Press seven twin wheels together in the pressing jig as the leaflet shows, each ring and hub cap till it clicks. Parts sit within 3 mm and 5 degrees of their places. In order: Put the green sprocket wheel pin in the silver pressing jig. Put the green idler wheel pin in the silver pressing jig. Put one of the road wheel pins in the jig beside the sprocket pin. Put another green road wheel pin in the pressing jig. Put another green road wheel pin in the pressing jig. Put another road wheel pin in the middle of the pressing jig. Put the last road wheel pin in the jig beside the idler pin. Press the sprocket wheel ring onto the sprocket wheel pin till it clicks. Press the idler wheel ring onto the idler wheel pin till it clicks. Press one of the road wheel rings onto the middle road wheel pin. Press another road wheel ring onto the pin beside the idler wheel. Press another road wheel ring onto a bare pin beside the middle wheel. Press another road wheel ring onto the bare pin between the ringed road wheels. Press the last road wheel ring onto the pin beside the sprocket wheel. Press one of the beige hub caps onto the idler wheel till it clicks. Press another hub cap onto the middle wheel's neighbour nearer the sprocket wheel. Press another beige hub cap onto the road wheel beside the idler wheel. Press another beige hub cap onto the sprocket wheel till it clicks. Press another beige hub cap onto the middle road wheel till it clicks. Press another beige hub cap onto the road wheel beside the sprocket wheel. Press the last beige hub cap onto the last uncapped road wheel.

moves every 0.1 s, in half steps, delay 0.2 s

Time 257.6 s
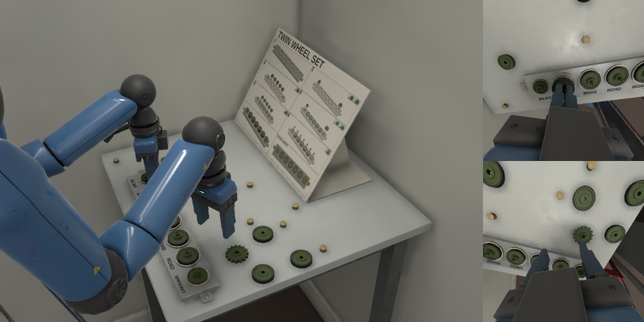C535 R478682441502600503577500437061e436639372 L437683487500600500506500400007e372643445

R523518485498496501500 L500506500
R513516490
R505512496
R500508500
R500504500
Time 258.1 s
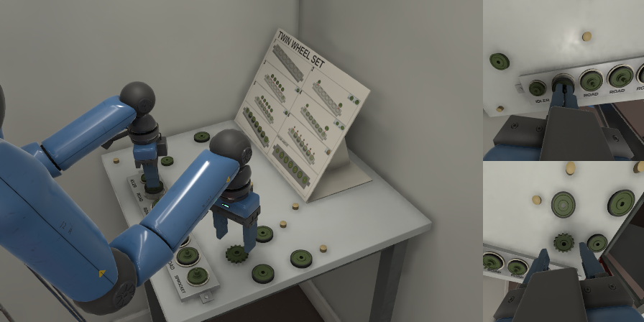C535 R486686435500600500581501441061e439639372 L436686487500600500506500400007e370643444

hold
hold
R498512501 L500508500500500487500
R497524500 L499516498502500476500
R497530500 L496512498501500482500
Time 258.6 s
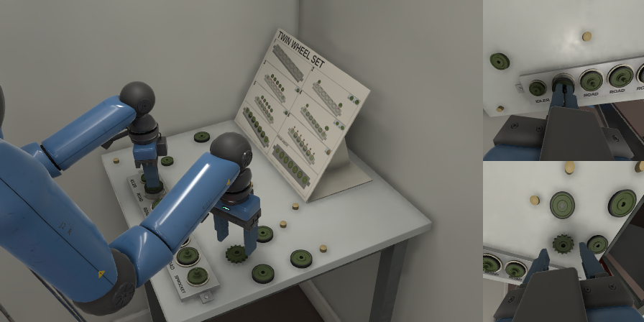C535 R486687435500600500581500441061e439639371 L436686487500600500506500400007e370643444

R499530498500500500460 L493506498501500494500
R500522500500500500460 L497504500499500508500
R500514500500500500460 L500506500499500518513
R501506502 L500506500499500518500
R500502500500500500460 L500504500499500511500
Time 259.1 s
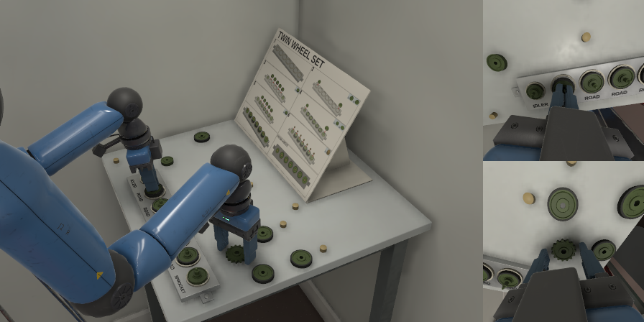C535 R486694435500600500581500441060e438639371 L436689487510600501506500400007e366643441

R499502498500500500490 L500502500499500506500
R499502498498500501490
R500502500498500501490
hold
hold
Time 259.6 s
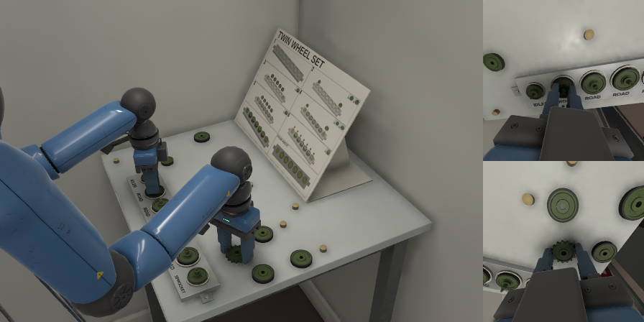C535 R486695435500600500581500441046e439639371 L436689487500600500506500400020e370643444

L500498500
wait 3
R500490500 L502492499
R499474498 L501486502
R495456496500504500500 L501476504
R487444490500506500500 L501470512500504500500
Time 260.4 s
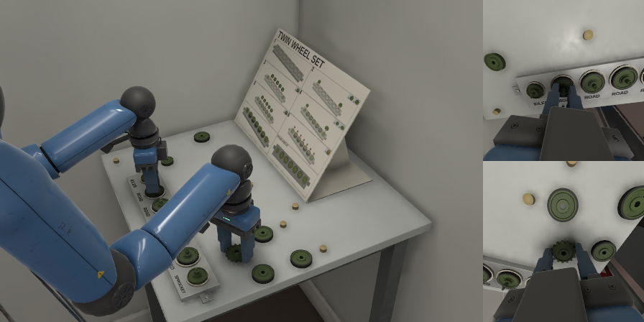C535 R486693435500600500581500441046e439639371 L436688487500600500506500400020e370643444

R464444470500508500500 L503472530500506500500
R441454450500512500500 L505480549500506500528
R436474443500512500500 L505488559500508500500
R440494448498512501500 L505492562500508500500
R450508458498512501500 L506496561501506502500
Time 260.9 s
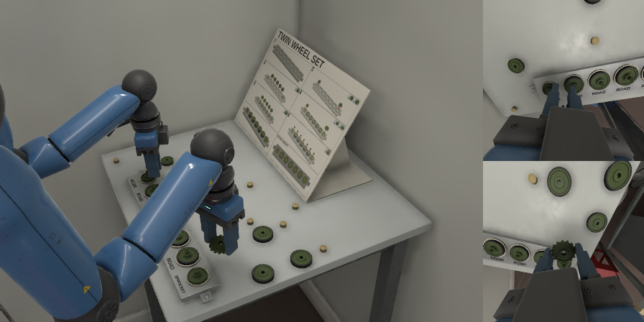C535 R477680427500600501576500435046e433641365 L437682495500600500502500400020e374643447

R463512468498512501500 L508500562501506502500
R480516480500510500500 L508502562500508500500
R490516490500508500500 L506504561500508500500
R495512496 L506508554502508499500
R497508500 L504512545502506499500
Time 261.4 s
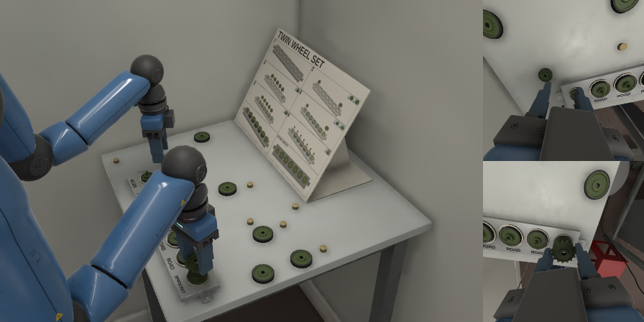C535 R467683418500600500568500427046e425643353 L439682512500600499494499400048e383641456

R500504500 L503516533501504502500
L503516520501504502500
L502514509502504499500
L501510504
L500508500
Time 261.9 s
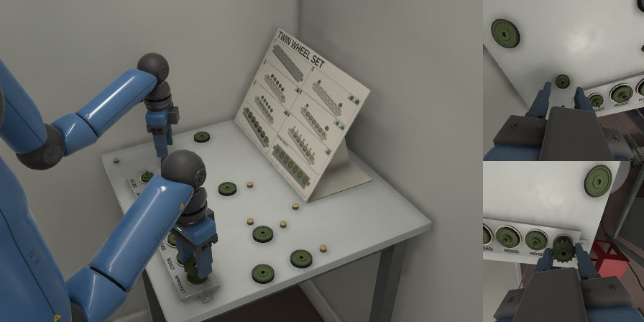C535 R466684418500600500568500426046e424643352 L440686522500600500489500401048e387639463

hold
hold
hold
R498504501 L499512498
R498508501 L499526498
R500510500 L499532498
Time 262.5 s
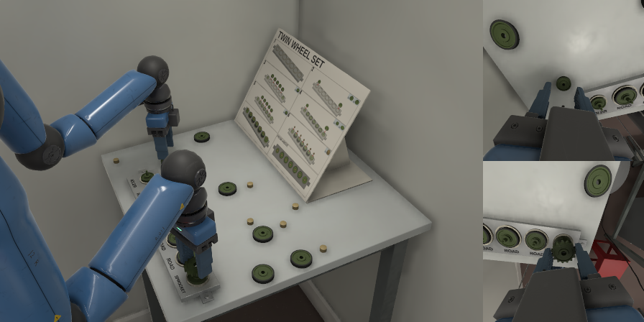C535 R466684418500600500568500426046e424643352 L440687522500600500489500401048e387640463

R500510500 L500530500
R500510500 L500520500
R500508500 L500510500
R499504498
R499502498
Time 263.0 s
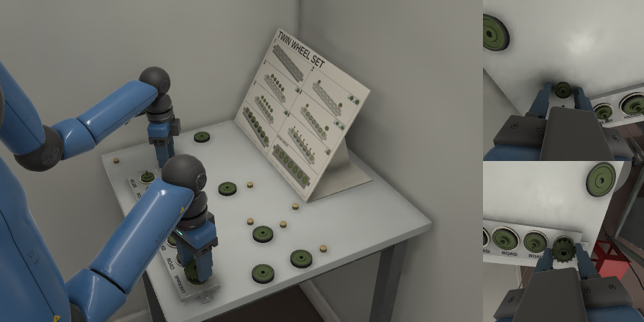C535 R466687418500600500568500426046e424643352 L440694522500600500489500401048e387640462

hold
hold
hold
R500506500 L499502498500500500460
R500512500 L499502498500500500460
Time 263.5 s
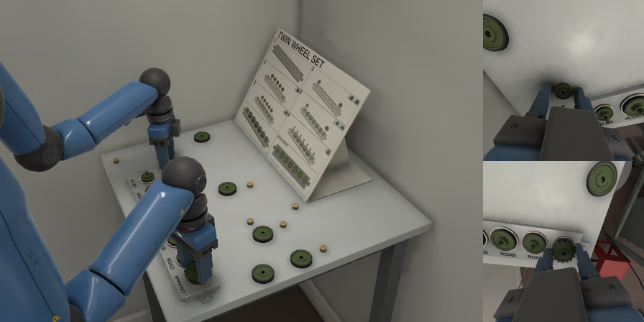C535 R466688418500600500568500426046e424643352 L440695522500600500489500401048e387640462

R500514500 L500502500500500500460
R500516500
R500520500
R500522500
hold
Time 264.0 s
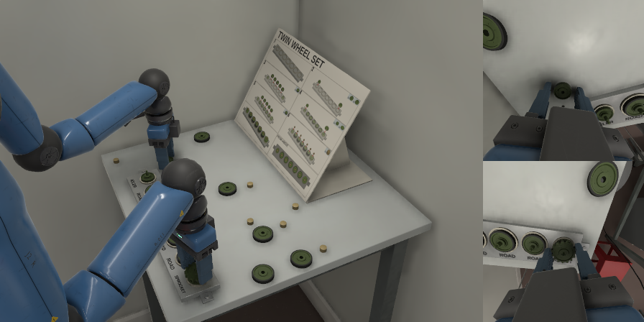C535 R466689418501600500567500426046e424643352 L440695521501600500489500401048e387640462

R499518498498500501510 L501500502498500501460
R499510498 L501500502498500501467
R499504498
R499502498
hold
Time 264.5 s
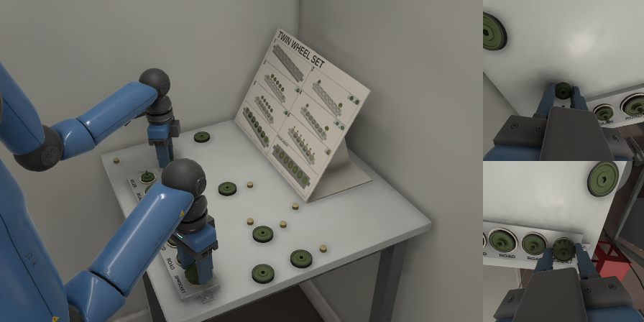C535 R466689418500600500568500426049e424643352 L440695522500600500489500401033e387640462

hold
hold
hold
hold
R500490500 L502490499
R501478502 L500476497
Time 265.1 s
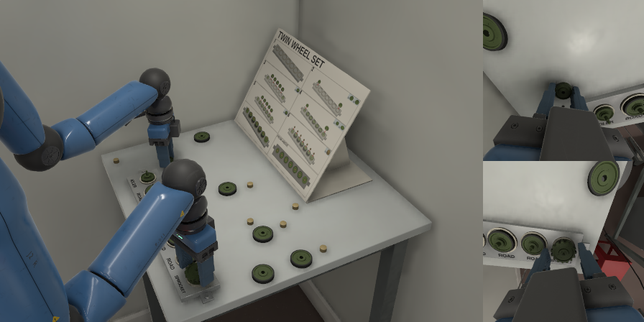C535 R466689418500600499568500426056e424643352 L440695522500600500489500401033e387640462

R512470503500494500500 L498458497
R526468505500488500500 L494446489
R554476511500484500500 L483444465
R579484517500480500504 L471452439
R587492518500478500500 L468474432
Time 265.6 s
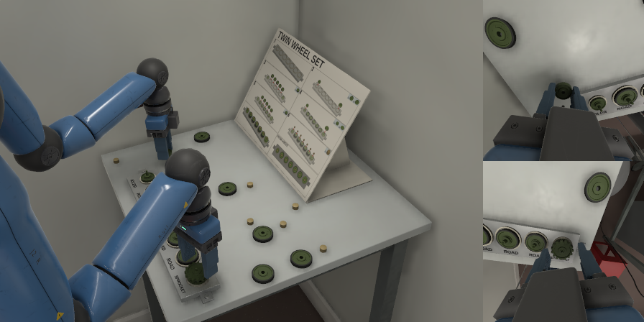C535 R469683419500600500571500429056e426643354 L439687521500600500489500401033e386640462

R587496518500476500500 L469494433
R587498518500476500500 L474508444
R587500518500478500500 L481514459
R589502520499478498500 L489516476
R587502518500478497500 L494516489
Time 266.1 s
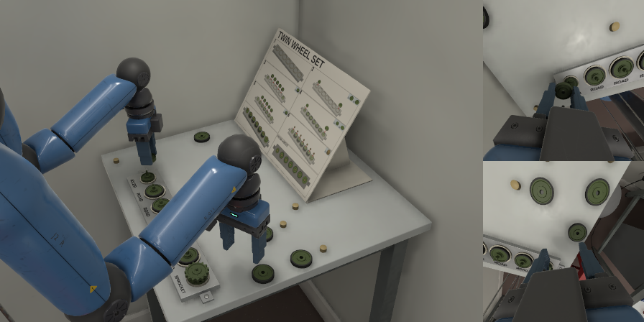C535 R492681424499600500584501446060e439640367 L432681504500600500489500401033e376643450

R578506516502478499500 L499512498
R565510516500478500500 L500508500
R550514512500480500500
R536516508500486497500 L499500498
R520516503500492497500
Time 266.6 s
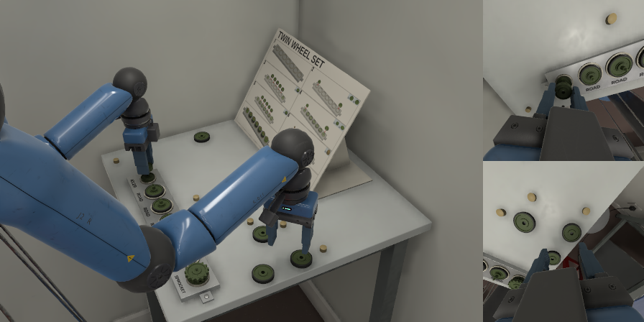C535 R515683429499600499594501465060e455633377 L430684501500600500489500401033e374643447

R507514502
R500510500
R500506500
hold
hold
